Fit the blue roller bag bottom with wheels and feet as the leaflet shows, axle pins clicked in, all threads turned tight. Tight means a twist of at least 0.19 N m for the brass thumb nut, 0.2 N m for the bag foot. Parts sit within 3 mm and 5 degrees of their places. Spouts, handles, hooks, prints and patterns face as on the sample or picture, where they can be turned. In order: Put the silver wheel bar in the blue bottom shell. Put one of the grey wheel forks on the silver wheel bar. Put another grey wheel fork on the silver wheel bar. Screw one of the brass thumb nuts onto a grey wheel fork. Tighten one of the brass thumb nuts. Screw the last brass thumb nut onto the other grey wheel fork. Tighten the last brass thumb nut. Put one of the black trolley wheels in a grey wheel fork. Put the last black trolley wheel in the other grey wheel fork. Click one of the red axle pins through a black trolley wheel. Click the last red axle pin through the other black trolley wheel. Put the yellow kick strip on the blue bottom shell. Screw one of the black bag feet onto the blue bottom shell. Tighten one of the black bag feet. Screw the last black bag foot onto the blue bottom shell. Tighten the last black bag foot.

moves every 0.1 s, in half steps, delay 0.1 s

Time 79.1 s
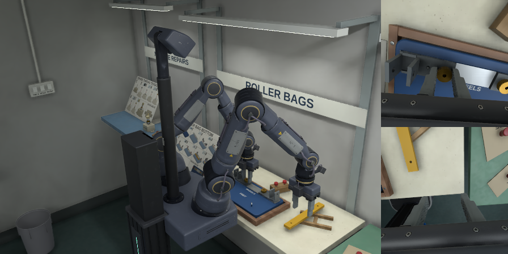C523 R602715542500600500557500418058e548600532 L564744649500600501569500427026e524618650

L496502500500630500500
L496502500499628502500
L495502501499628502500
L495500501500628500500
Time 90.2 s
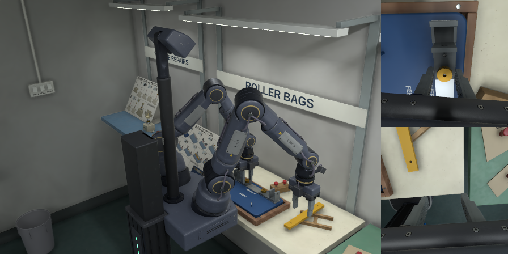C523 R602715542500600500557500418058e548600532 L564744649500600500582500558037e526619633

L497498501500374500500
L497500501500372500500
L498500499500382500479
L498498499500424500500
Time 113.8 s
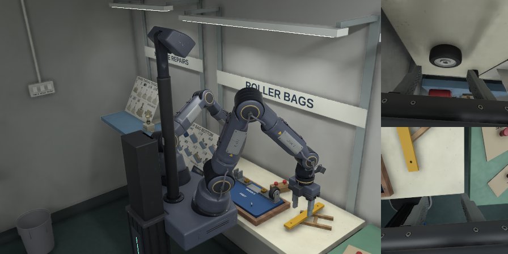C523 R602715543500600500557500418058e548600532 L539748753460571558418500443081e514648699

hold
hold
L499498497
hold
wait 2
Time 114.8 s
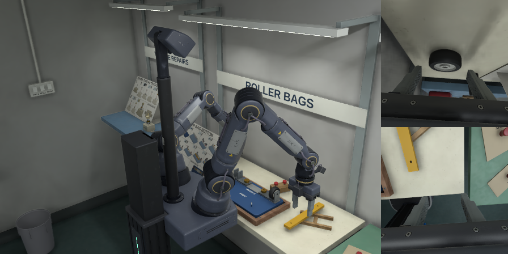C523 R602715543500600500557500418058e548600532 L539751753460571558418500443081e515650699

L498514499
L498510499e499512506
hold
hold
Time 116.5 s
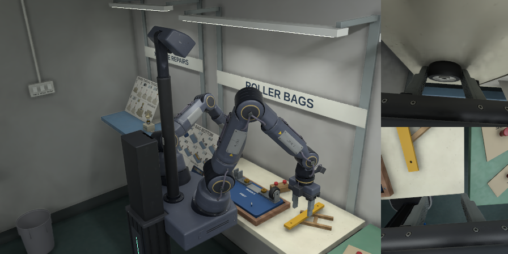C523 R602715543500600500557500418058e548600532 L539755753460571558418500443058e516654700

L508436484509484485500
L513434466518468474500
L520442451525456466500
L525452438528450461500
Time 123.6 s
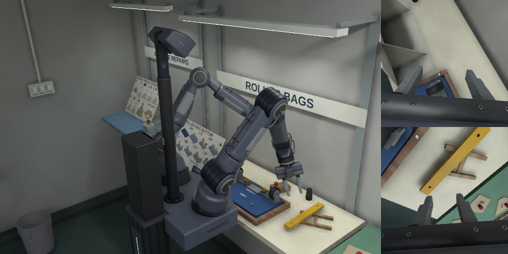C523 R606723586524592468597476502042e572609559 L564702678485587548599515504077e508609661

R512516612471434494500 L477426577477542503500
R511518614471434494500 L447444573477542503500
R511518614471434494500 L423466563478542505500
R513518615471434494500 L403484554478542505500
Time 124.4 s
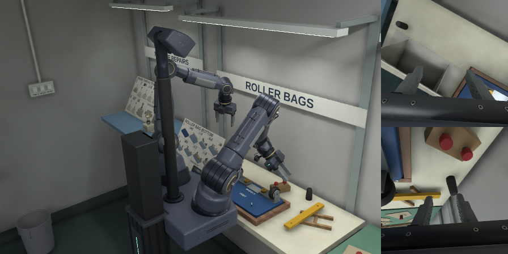C523 R612731633560575473550490586042e574627598 L540686704501598520582511444077e469601672

R507546551486466496500 L393500538476540504500
R504534524492482498500 L402498535479538504500
L424498526484530504500
R500500496502498501500 L454498514492518502500
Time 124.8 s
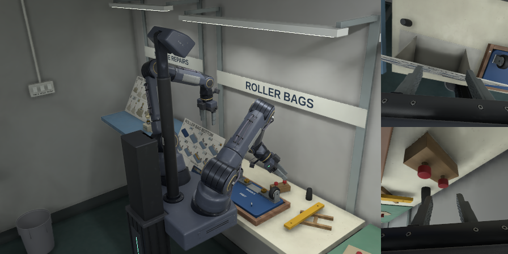C523 R613739647569571482525501597042e573636608 L518686712502600504564502423077e457600668

hold
R500498496
Re507504497
hold
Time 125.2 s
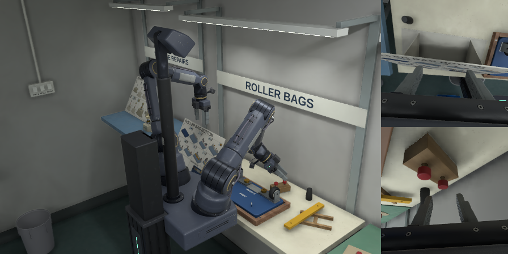C523 R613739646568571483524500597042e573636608 L512686715501600500557499418077e455600668

L499498497
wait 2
L500498496
R500498496
hold
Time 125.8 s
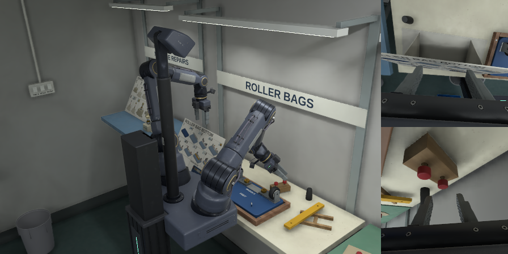C523 R613739646568571483524500597042e574636607 L512686715501600500557499418077e455600668

L500498496
hold
hold
R499514497
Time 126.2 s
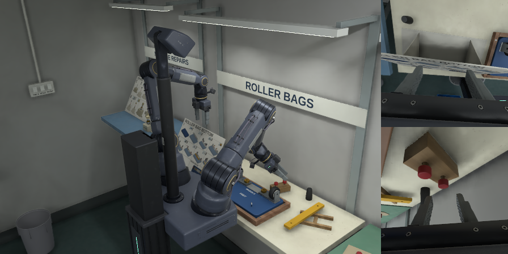C523 R613739646568571483524500597042e574636607 L513686714501600500557499418077e455600668

R499528497
R499532497
R499524497
R499512497
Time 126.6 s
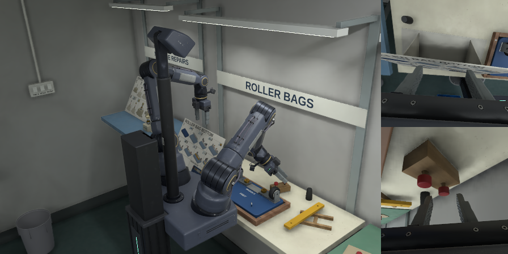C523 R613743646568571483524500597042e574639609 L513686714501600500557499418077e455600668

hold
hold
R499498497500500500467
hold
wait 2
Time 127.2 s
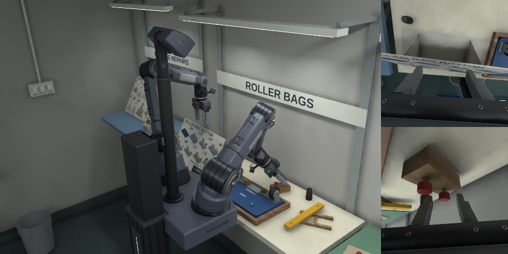C523 R613745646568571483524500597042e574640610 L513686714501600500557499418077e455600668

hold
hold
hold
hold
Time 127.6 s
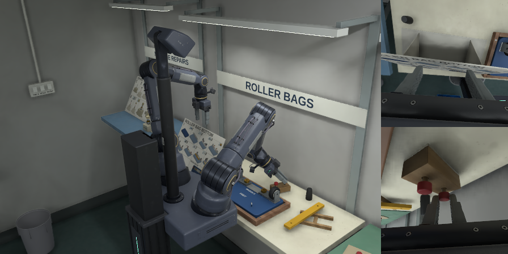C523 R613745646568571483524500597018e574640610 L513686714501600500557499418077e455600668

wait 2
R501476498
R501452498502502501500
R498424499506504506500
R500412493510506515500
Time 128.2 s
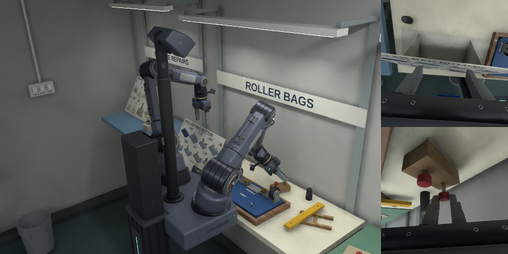C523 R613741646568571483524500597018e574637608 L513686714501600500557499418077e455600668

R510418471523514532500
R525442447532520547500
R535476426537524555500
R534502416539524556500e562496350
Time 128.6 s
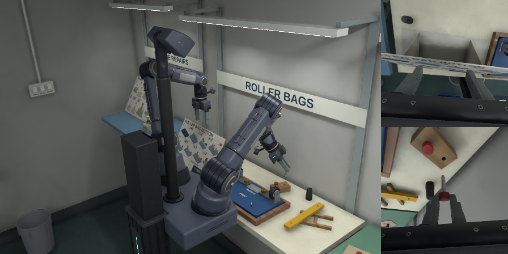C523 R615726641551585489534492594018e578624589 L513686714501600500557499418077e455600668

R520516405541524557500
R501518401541524557500
R481516403539524556500
R469516404537524555500
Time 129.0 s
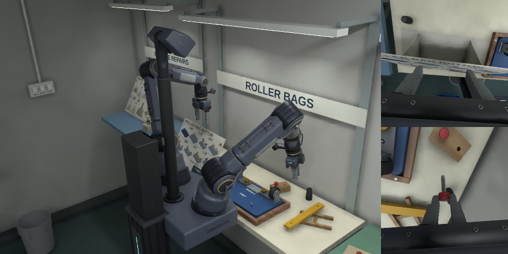C523 R619727623513599509553485583018e588624558 L513686714501600500557499418077e455599668

R462518405539524556500
R459518405538524558500
R451520410539524559500
R444524427537522555500
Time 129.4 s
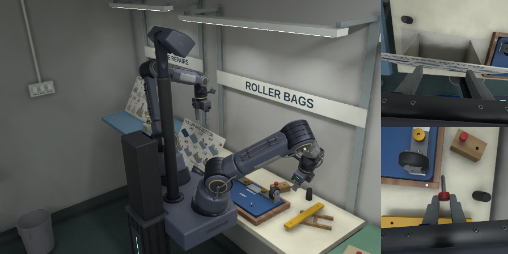C523 R613731604480591536572489569018e590632529 L513686714501600500557499418077e455599668

R445534460529518541500
R453542493520512526500
R472530509509504512500
hold
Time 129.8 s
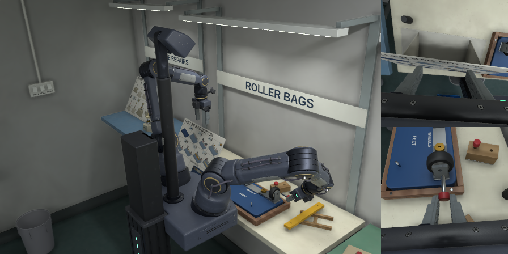C523 R603737595461572557582499557018e589646512 L513686714501600500557500418077e455599668

hold
hold
R493500503
R490502508
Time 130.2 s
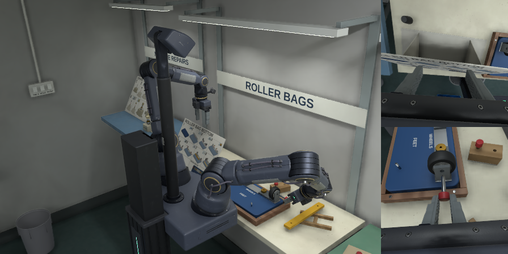C523 R601739596460571558582500557018e590648512 L513686714501600500557500418077e455599668

R488502512
R488500512
R488498512
R490498513
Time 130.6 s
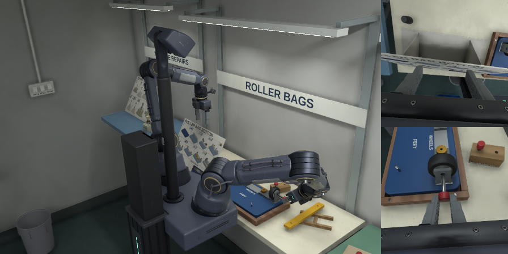C523 R600739598460571558582500557018e590648513 L513686714501600500557500418077e455599668

hold
hold
hold
R490498508
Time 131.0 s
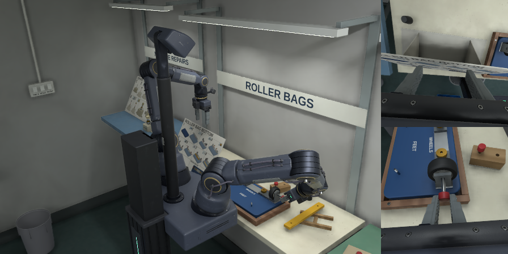C523 R598739599460571558582500557018e591648513 L513686714501600500557500418077e455599668

R484498519
R482498522
R483498520
R481498524
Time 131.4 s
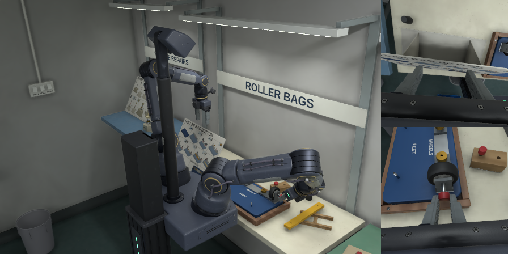C523 R597739602460571558582500557018e591648515 L513686714501600500557500418077e455599668

R481498524
R475500530
R473502533
R473502533
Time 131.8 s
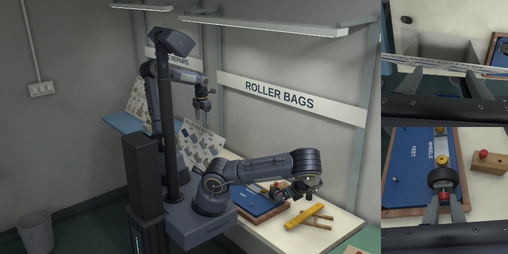C523 R595740604461572558582500557018e592647516 L513686713501600500557500418077e456599668

R474502531
R476502528
R478502524
R486500515
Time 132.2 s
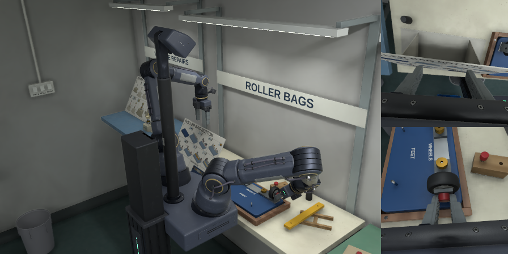C523 R594740606461572557582500557018e593647518 L513686713501600500557500418077e456599668

R492498505
R493498503
hold
hold
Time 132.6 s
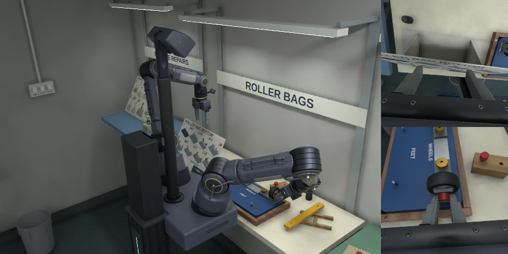C523 R594740606461572557582500557018e593647518 L513686714501600500557499418077e455600668

hold
R492498505502500501514
hold
hold
hold
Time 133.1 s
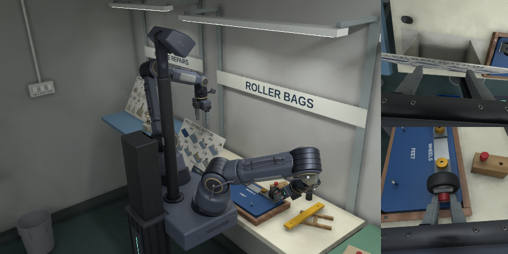C523 R594740606461572557582500557018e593647517 L513686714501600500557500418077e455599668

hold
hold
R498498499
R511498481
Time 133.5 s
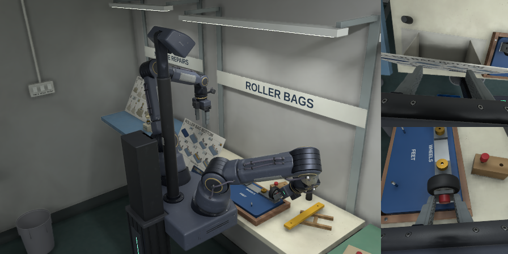C523 R593740606460571558582500557032e593647517 L513686714501600500557500418077e455599668

R524496463
R521496468
hold
R500498500
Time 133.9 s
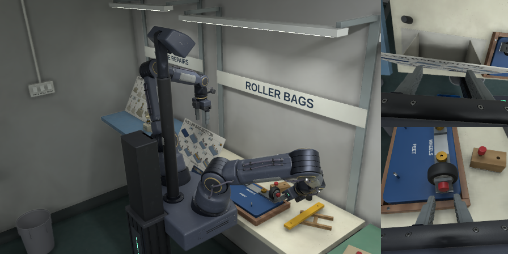C523 R597739601460571558582500557032e591647514 L513686714501600500557500418077e455599668

R500498500500500500475
hold
hold
R497500501
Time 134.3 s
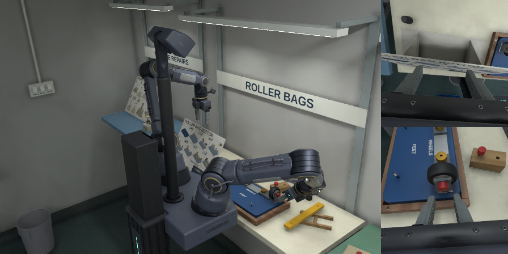C523 R597739601460571558582500557032e591648514 L513686714501600500557500418077e455599668

hold
hold
hold
R494498506
R489500510
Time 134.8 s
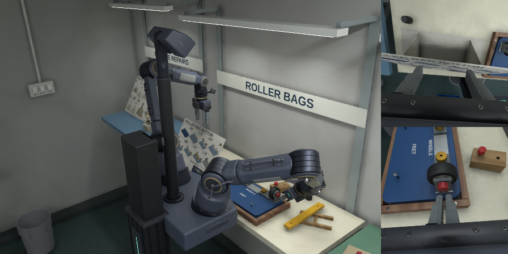C523 R597739602460571558582500557004e591648514 L513686714501600500557500418077e455599668

R487500513
R487500513
R490500513
R485500517
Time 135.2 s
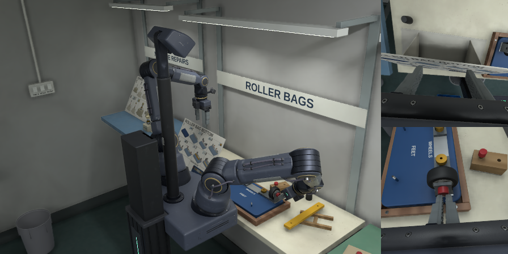C523 R596740603460571558582500557004e592648516 L513686714501600500557500418077e455599668

R480500521
R477498523
R477498523
R478496522
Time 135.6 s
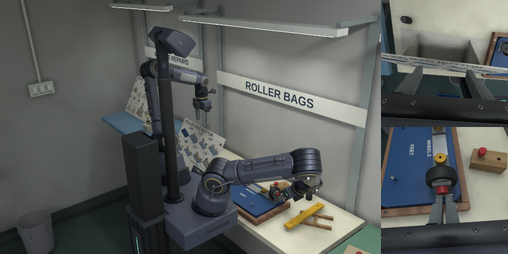C523 R596740604462572557583499556004e592647516 L513686713501600500557500418077e456599668

R486496512
R491494504
R498494496
R501494491502498504528
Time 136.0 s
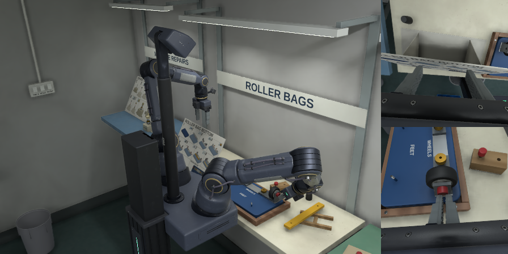C523 R596740604461572557582500557004e592647516 L513686714501600500557500418077e455599668

R502498492
R501500494502500501500
hold
R498498499
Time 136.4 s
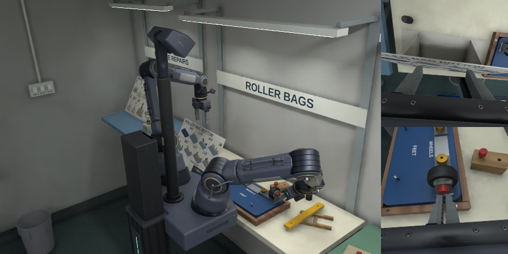C523 R596739603459571557582500557005e592648515 L513686714501600500557500418077e455599668

hold
R496498502
R489500510
R483500520
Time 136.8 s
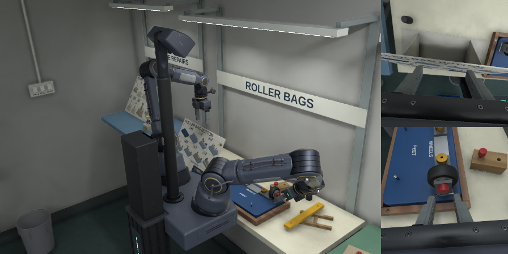C523 R596739603460571558582500557032e592648515 L513686714501600500557500418077e455599668

R485500517
hold
hold
R498498499500500500477
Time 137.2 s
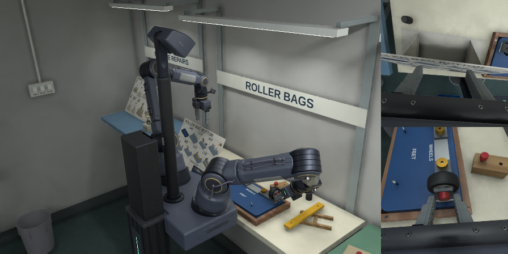C523 R594739605460571558582500557032e593648517 L513686714501600500557500418077e455599668

hold
hold
hold
hold
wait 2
